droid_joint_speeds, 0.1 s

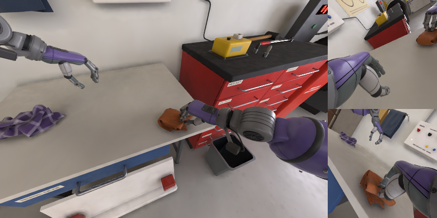R joints 69 66 -54 132 50 -27 17, 462 -78 156, 31 39 -87, 54 68 50, 2, tips 13 35 125, 20 51 126, 4 54 126, -13 48 122. L joints 99 65 -45 94 96 -75 -20, 558 291 269, 7 -6 -100, -70 71 -9, 35, tips 15 -21 124, 21 -72 125, 4 -72 125, -13 -73 121. Torso joints 343. Base. Head 0 46. Camera 190 0 499, 70 0 -72, 0 -100 0

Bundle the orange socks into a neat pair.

[0.02, 0.04, -0.04, 0.01, 0.07, 0.02, -0.04, 0.80, -0.010, -0.080, 0.019, 0.001, 0.061, 0.000, 0.000, 0.065, 0.009, -0.011, 0.090, -0.007, 0.00, 0.00, 0.00, 0.01, 0.00, 0.00, 0.01, 0.64, 0.000, 0.000, 0.000, 0.000, 0.000, 0.000, 0.000, 0.000, 0.000, 0.000, 0.000, 0.000, 0.000, 0.000, 0.000, 0.00, 0.00, 0.00]
